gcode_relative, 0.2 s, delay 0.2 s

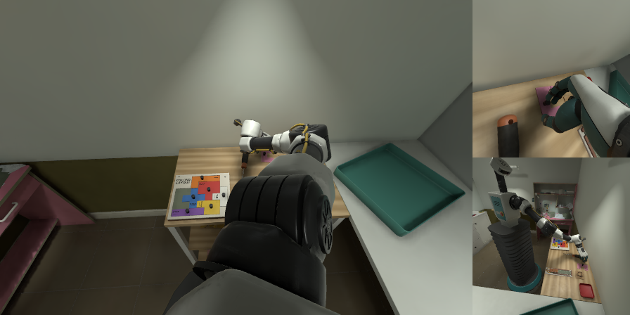R 155 -764 60, 1 0 -100, -43 -90 0, 28, tips 15 26 124, 23 68 126, 6 68 125, -10 40 66, -21 39 59. Base. Head -68 47. Camera 18 -81 749, 25 -63 -74, -93 -37 0

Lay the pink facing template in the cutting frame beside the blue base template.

G91 G1 X-1.5 Y-2.0 Z-4.0 A0.0 B-0.1 C-0.4 S28.2
